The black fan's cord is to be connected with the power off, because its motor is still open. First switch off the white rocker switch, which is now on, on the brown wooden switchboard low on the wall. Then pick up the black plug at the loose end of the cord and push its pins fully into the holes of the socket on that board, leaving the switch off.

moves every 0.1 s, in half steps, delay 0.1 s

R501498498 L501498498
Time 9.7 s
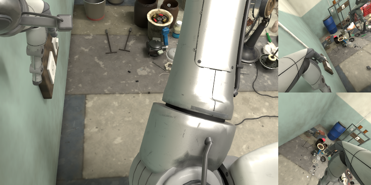C555 R551619410500600500491500600104t509490633i525612635m507613635r489613631e640576377 L459598335500600500508500400104t509510633i525388635m506387635r489387631e530533345

Lt501495501i500497499m500499500
Lt504473505i501484493m500490499r500496499
Lt511435500i503468481m499475495r498487496
Lt517407479i504464474m499463487r495468484
Lt517415466i503474478m498461478r494468482
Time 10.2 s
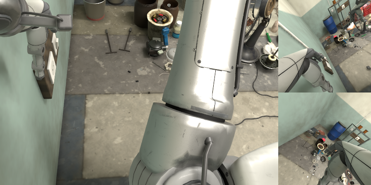C555 R551619410500600500491500600104t509490633i525612635m507613635r489613631e640576377 L459598335500600500508500400093t513483638i526372628m506376634r488382630e530533345

Li501488488m499478485r494472479
Lm499489491r497490492
Lt502492492i499500500m500498498
Lt499504498i493523518m499526517r501514511
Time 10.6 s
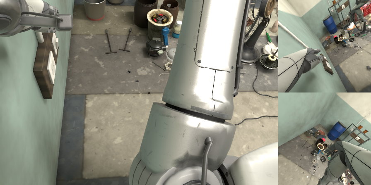C555 R551619410500600500491500600104t509490633i525612635m507613635r489613631e640576377 L459598335500600500508500400039t530399605i528349610m505338614r481346609e530533345

Lt497521497i490560529m499578518r503558521
Lt494543490i492587522m501606481r506598495
Lt494546485i498570507m503582449r507591453
Li501543497m502536451r505550446
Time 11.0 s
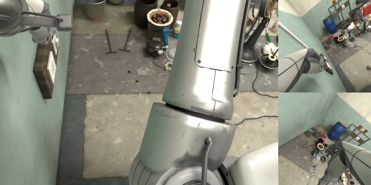C555 R551619410500600500491500600104t509490633i525612635m507613635r489613631e640576377 L459598335500600500508500400000t524432606i517416639m505436618r486430621e530533345

Lt500510487i501519496
Lt500503493i500507498m500501494r500501491
Lt500502496r500499495
R522498495 L500510522497506505500t500501496i500501500r500499496
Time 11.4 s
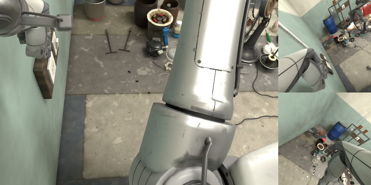C555 R551619410500600500491500600104t509490633i525612635m507613635r489613631e640576377 L459598335500600500509500400000t522452590i519448635m506453581r489457575e530533345

R554498490 L498526554488514514500e530572549
R584500488 L498540587479522522500e542638582
R604500484 L497552608473528527500e547682588
R613498481 L498560613470532531500e545696570
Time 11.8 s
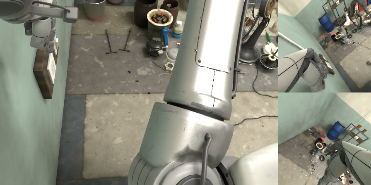C555 R561619408500600500492500600104t509490633i525612635m507613635r489613631e650576376 L458603345491599492500492400000t522452587i519448634m506453581r489456571e535547355

R617496478 L497562610471534534500e538698548
R619496479 L498562606471536534500e527686527
R617498481 L496564600469536532500e522666510
R612498482 L498566594469536532500e514654497
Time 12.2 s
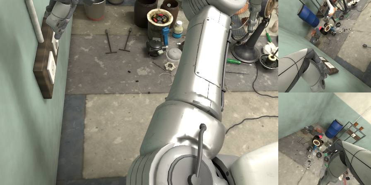C555 R585619404500600500491499600104t509490633i525612635m507613635r489613631e673577368 L456615368465590475481467408000t522452587i519448635m506453581r489456571e543587366

R603498481 L497568589471536534500e500650488
R586498485 L496572586471536534500e489648481
R568498487 L496574583471536534500e479638474
R543498492 L495578578471536534500e470628469
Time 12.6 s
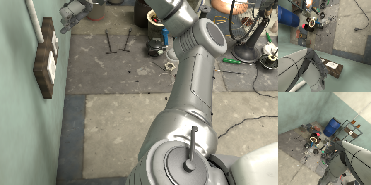C555 R606619401500600500491500600104t509490633i525612635m507613635r489613631e693578355 L455629387438571468470441425000t522452587i519448635m506453581r489456571e543618364

R518496495 L494582575470538535500e462620463
L493586572468538534500e452612459
L493590572469536532500e442600460
L493594569471536534500e434592459
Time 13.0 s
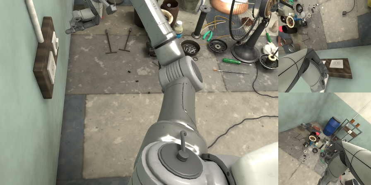C555 R612619400500600500491500600104t509490633i525612635m507613635r489613631e698577350 L454645404415546473471418450000t522452587i519448635m506453581r489456571e535643357

L491600568471538534500e425582458
L490604563470536531500e426562464
L490604556471534529500e445540474
L491590547477528524500
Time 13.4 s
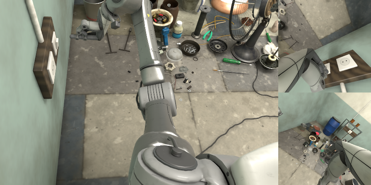C555 R612619400500600500492500600104t509490633i525612635m507613635r489613631e698578350 L453666419403520488483404477000t522452587i519448635m506453581r489456571e521659349

L494570539486522517500
L494542524493514510500
L495516511497508505500
L498498503
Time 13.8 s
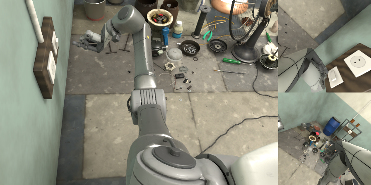C555 R612619400500600500491500600104t509490633i525612635m507613635r489613631e698578350 L451682427400506501494401491000t522452587i519448635m506453581r489456571e516662347

hold
hold
hold
hold
L498494499
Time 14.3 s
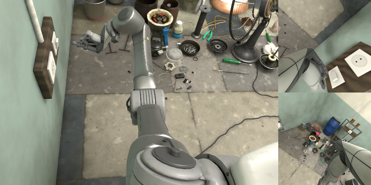C555 R612619400500600500492500600104t509490633i525612635m507613635r489613631e698578350 L451682428400505502495400492000t522452587i519448635m506453581r489456571e516662347

R499496497
hold
hold
L496498499
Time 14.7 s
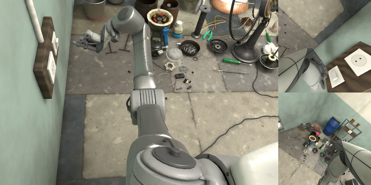C555 R612619400500600500492500600104t509490633i525612635m507613635r489613631e698577350 L451681428400505502495400492000t522452587i519448635m506453581r489456571e516662347

L471496500
L448494499
L446496498
L459498497
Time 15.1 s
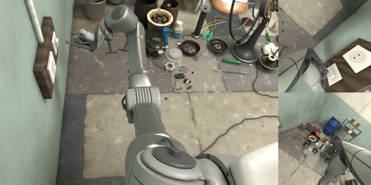C555 R612619400500600500491500600104t509490633i525612635m507613635r489613631e698577350 L443681428400505502495400492000t522452587i519448635m506453581r489456571e511661348

R498498499 L472498496
L477498495
L481498497
L482498498
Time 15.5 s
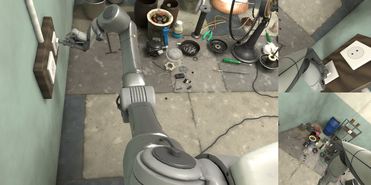C555 R612619400500600500492500600104t509490633i525612635m507613635r489613631e698577350 L438681428400505502495400492000t522452587i519449634m506453581r489456571e509660348

L478496497
R499498497 L476498496
L479498496
R497498498
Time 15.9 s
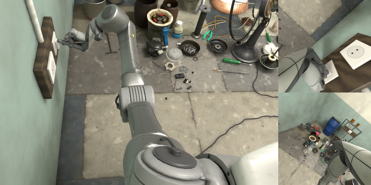C555 R613619400500600500492500600104t509490633i525612635m507613635r489613631e698577350 L437681428400505502494400492000t522452587i519452633m506453581r489456571e508660348

L495496497i499495502
L513496499
L538498501i499494502
L563500506i499497501
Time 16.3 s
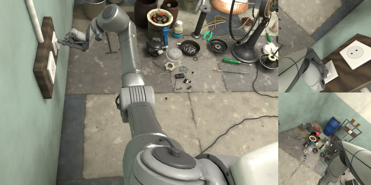C555 R612619400500600500491500600104t509490633i525612635m507613635r489613631e698577351 L439680428400505502495400492000t522453587i519448635m506453581r489456571e508660348

R503498499 L571498505i500499500
R501498498 L565498507i500502499
L547500505
L531498501i500502500
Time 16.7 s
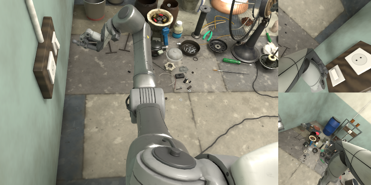C555 R612619400500600500492500600104t509490633i525612635m507613635r489613631e698577350 L453681429400505503495400492000t522453587i518448634m506453581r489456571e515661348

L511498498i500502500
hold
Li500499500
Li500499500
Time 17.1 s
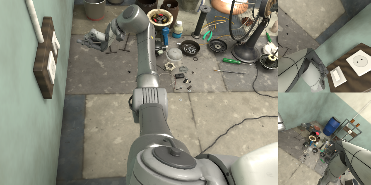C555 R612619400500600500492500600104t509490633i525612635m507613635r489613631e698578350 L455681429400505502495400492000t522453587i519450634m506453581r489456571e518661348

hold
L501498498
Li500498501
L501500498
L499500497
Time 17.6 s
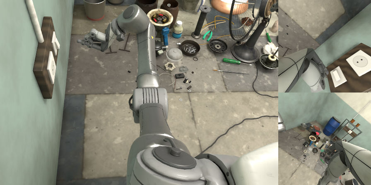C555 R612619400500600500492500600104t509490633i525612635m507613635r489613631e698578351 L455681429400505502495400492000t522453587i519451634m506453581r489456571e518661348

Li499498501
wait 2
Lt500499502i500496501
Lt498500516i499487503m500499511
Lt494517539i500466505m499489533
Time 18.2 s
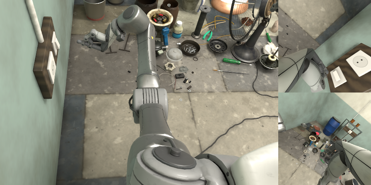C555 R612619400500600500491500600104t509490633i525612635m507613635r489613631e698578351 L455681429400505502495400492000t522452588i519449634m506453581r489456571e518661348

Lt488546545i504451503m499459550
Lt489553529i504451498m501444541
Li504472497m500453520
Lt497519498i504483496m501474502
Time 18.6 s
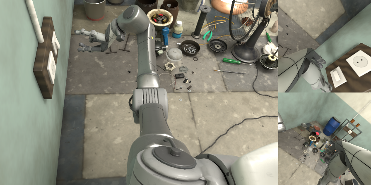C555 R612619400500600500491500600104t509490633i525612635m507613635r489613631e698578351 L455681429400505502495400492087t510502635i522397637m506401636r489456571e518661348

Lm501486499
Lm501492500
hold
L514510490500502493500t501496501i501501500m500508501
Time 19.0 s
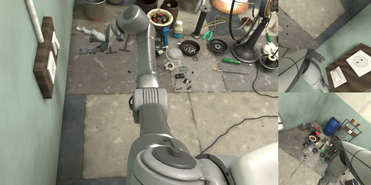C555 R612619400500600500491500600104t509490633i525612635m507613635r489613631e698578351 L455681429400505502495400492104t509510633i525389635m507388635r489456571e518661348

L537532472498502484500t501492501i501505500m500512500e516528475
L563552455499504476500t502490501i500508500m500512500e511548457
L577564448499506466500t502490500i500505499m500509500e502554446
L586572442496506459500t501491500i500503498m500509500e496554445
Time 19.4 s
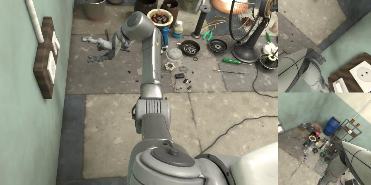C555 R612619400500600500491500600104t509490633i525612635m507613635r489613631e698577351 L467691421403522506478403493082t510499634i525399637m507401635r489456571e520670339

L587576440496506455500t501491500i500504499m500505500e489550443
L585576439496506452500t501492500i500507500m500505500e482546443
L585574439495506449500t500498500i500509500m500504500e484542444
L585576439493506448500t500498500i500503500e488540445
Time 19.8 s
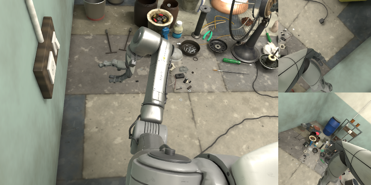C555 R612619400500600500491500600104t509490633i525612635m507613635r489613631e698577351 L486709409416553510447415498066t512490634i525406636m507408635r489456571e518681326

L584576440495506446500t500498500i500503500e487538444
L582576441495508446500i500501500m500502500e473534439
L582578441496508445500t501486499i500507500m500508499r500500498e459532438
L583578439495508446500t500500499i500501500m501500500r500501500e448528437
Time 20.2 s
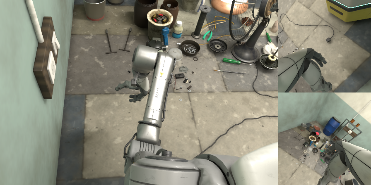C555 R612619400500600500491500600104t509490633i525612635m507613635r489613631e698578351 L503724398437577511423437504062t512488634i525409636m507411635r489456571e515687317

L583580439495508446500t500502500i500501500m500498500r500500501e441524437
L582580441496506447500r500500501e436518441
L582580441497506450500e434510447
L582578441496506452500e433504456
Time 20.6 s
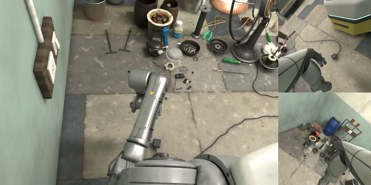C555 R612619400500600500491500600104t509490633i525612635m507613635r489613631e698578351 L522741386469595511406468510060t512487634i525411636m507411635r489457571e504692304

L576576442495506456500e460504462
L566568450497504465500e493508467
R501498498 L554552461499504473500e497506479
L535534475499502483500e487500491
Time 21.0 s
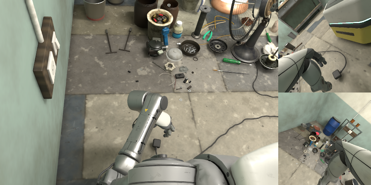C555 R612619400500600500492500600104t509490633i525612635m507613635r489613631e698578351 L540758374498600509401497515061t512488634i525411636m507411635r489457571e496694294

L515516488
R498498499 L502504497501500496500
L498500499
hold
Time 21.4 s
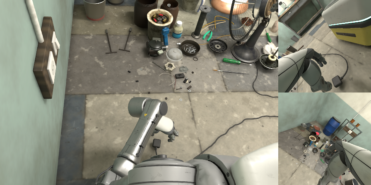C555 R612619400500600500491500600104t509490633i525612635m507613635r489613631e698578351 L542760372502600509401500516061t512488634i525411636m507411635r489457571e494694294

L499512502
L495536504504500501500
L493558507507500500500
L493572507508498498500
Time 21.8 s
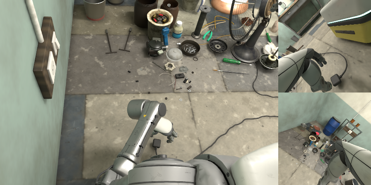C555 R612619400500600500492500600104t509490633i525612635m507613635r489613631e698578351 L541765373502599510401500516061t512488634i525411636m507411635r489457571e495694294

L495572508t501496500i500503500m500503500
L497562508t501495500i500504500m500505500e505492532
L500550507t501495500i500504500m500505500e500490533
L498538506t500499500i500501500m500501500e504492527
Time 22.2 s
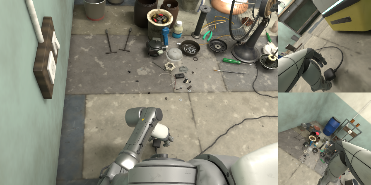C555 R612619400500600500492500600104t509490633i525612635m507613635r489613631e698578351 L540780375503599513401501515054t513484634i525414636m507414635r489457571e497693299

L501522503t501491499i500505499m500504499r500500499e509496515
Lt500499500i500502500m500501500r501500500e506496506
L500500500t500496500i500503500m500503500r501500500
Lt500502500i501500500m500500501r500500501
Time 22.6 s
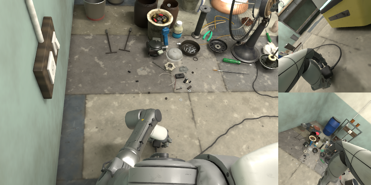C555 R612619400500600500492500600104t509490633i525612635m507613635r489613631e698578351 L540784375503599513401501515045t514479634i525418636m507418635r490457571e498692303

Lt500497500i500503500m500503500
Lt501496500i500505500m500505500
Li500505500m500505500
Lt501496500i500505500m500505500
Lt501496500i500505500m500505500
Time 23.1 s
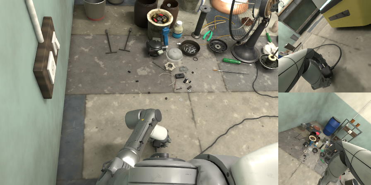C555 R612619400500600500492500600104t509490633i525612635m507613635r489613631e698578351 L541784375503599513401501515037t514476634i526423636m506422635r489457572e498692303

Li500505500m500505500
Lt500500499i500501500m500501500
Lt501487497i499506498m500505498r500500498
Lt502474493i498512497m500511496r500500497
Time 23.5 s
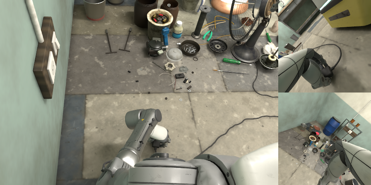C555 R612619400500600500492500600104t509490633i525612635m507613635r489613631e698578351 L541784375503599513401501515034t514475634i526425636m507425636r489457572e498692303

Lt503466489i498517495m500515494r500500497
Lt503468489r500500497
Lt503467488i498518494m499517493r500500497
Lt503468488r500500497
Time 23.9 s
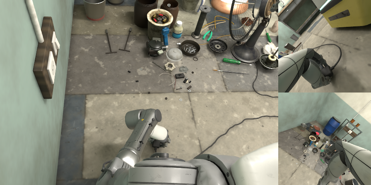C555 R612619400500600500492500600104t509490633i525612635m507613635r489613631e698578351 L540784375502599513401501515030t515472634i526426635m507426635r489456568e498692303

Lt503468488r500500497
Lt503467488i498518495r500499497
Lt503467488r500499497
Lt503467488r500499497
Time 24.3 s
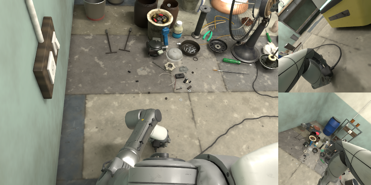C555 R612619400500600500492500600104t509490633i525612635m507613635r489613631e698578351 L540784375502599513401501515030t515472634i526426635m507426635r489456564e498692303

Lt503467488
Lt503467488r500499498
L499498502t503467488
Lt503467488r500498499
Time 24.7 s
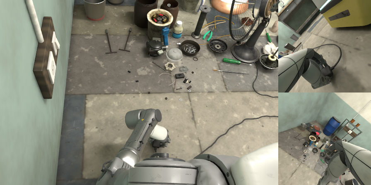C555 R612619400500600500492500600104t509490633i525612635m507613635r489613631e698578351 L540784375503599513401501515030t515472634i526426635m507426635r489455561e498692303

Lt503467488
L500494500t503467488
L498470499t503467488
L496444499502500501500t503467488
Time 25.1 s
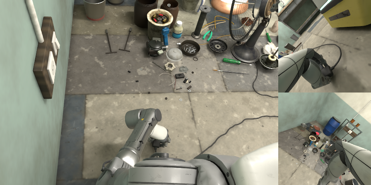C555 R612619400500600500492500600104t509490633i525612635m507613635r489613631e698578351 L540782376503599513401501515030t515472634i526426635m507426635r489453560e497692302

L487418501507492507500t503467488
L480400506516482513500t503467488
L466396509523472520500t503467488e478514424
L456398512527466525500t503467488e494514425
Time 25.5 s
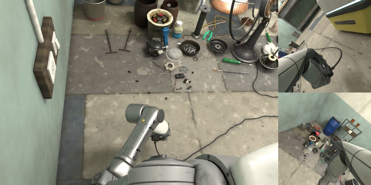C555 R612619400500600500491500600104t509490633i525612635m507613635r489613631e698578351 L537765377494598521400493506030t515472634i526426635m507426635r489453560e491693293

L448406514529464529500t503467488e508512433
L443414518531462530500t503467488e518512443
L440424518532462528500t503467488e529512452
L440428518531462530500t503467488
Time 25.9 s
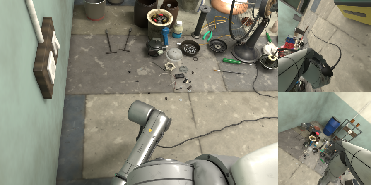C555 R612619400500600500492500600104t509490633i525612635m507613635r489613631e698578351 L524746381468588535406476477030t515472634i526426635m507426635r489453560e492696279

L443432518532462531500t503467488e523506472
L445432519532462531500t503467488e513504484
L445434519532462531500t503467488e503500495
L445434522531462530500t503467488e505500503
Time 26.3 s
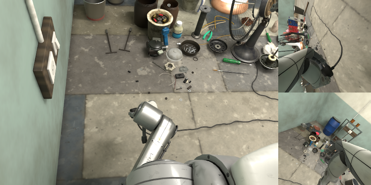C555 R612619400500600500491500600104t509490633i525612635m507613635r489613631e698578351 L511731385441570540423467446030t515472634i526426635m507426635r489453560e496697273

L444436520531462530500t503467488e512502510
L445436522531462532500t503467488e499500521
L444434523531464532500t503467488e497498529
L440434526532464531500t503467488e508498532
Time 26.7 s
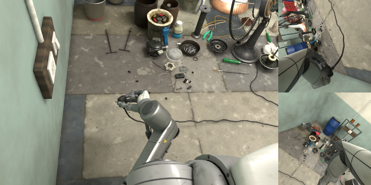C555 R612619400500600500492500600104t509490633i525612635m507613635r489613631e698578351 L497715390416544532452468418030t515472634i526426635m507426635r489453560e496697276

L439432524531462530500t503467488e514498538
L437430523531462530500t503467488
L432428527531462530500t503467488
L425428527531462530500t503467488
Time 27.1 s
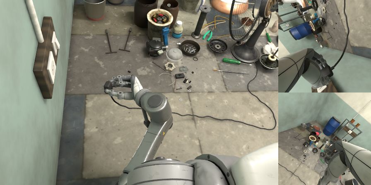C555 R612619400500600500492500600104t509490633i525612635m507613635r489613631e698578351 L484702394404522517479480404030t515472634i526426635m507426635r489453560e498697282

L413428524529464529500t503467488
L403434520526468526500t503467488e475482553
L403450513517478518500t503467488m499516494
L409466505509490508500t503467488
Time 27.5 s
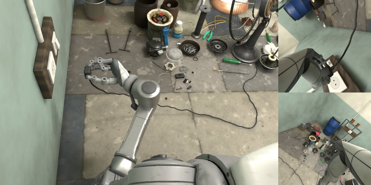C555 R612619400500600500491500600104t509490633i525612635m507613635r489613631e698578351 L465687398400502494506498400030t515472634i526426635m507426635r489453560e495694294

L425480498t503467488
L445492497t503467488
L471498497t503467488
L489498498t503467488
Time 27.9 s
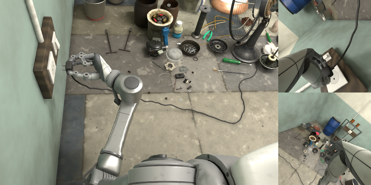C555 R612619400500600500492500600104t509490633i525612635m507613635r489613631e698578351 L451684398400501492508500400030t515472634i526426635m507426635r489453560e487691295

Lt503467488
Lt503467488
Lt503467488
Lt503467488
L498498499t503467488
L493498500t503467488
L488500500501498503500t503467488
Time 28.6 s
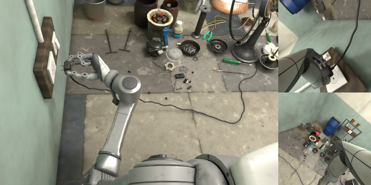C555 R612619400500600500491500600104t509490633i525612635m507613635r489613631e698578351 L450684398400501492508500400030t515472634i526426635m507426635r489453560e486691294

L487500498t503467488
L486498500501498503500t503467488
L486498500t503467488
L487498498t503467488
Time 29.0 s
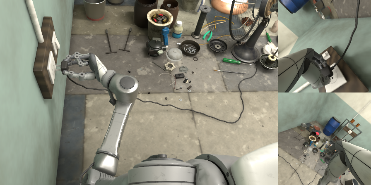C555 R612619400500600500491500600104t509490633i525612635m507613635r489613631e698578351 L447684398400499491509500400030t515472634i526426635m507426635r489453560e485691294

L488498497t502467488
L488498497t502467488
L485498497t502467488
L485498497t502467488
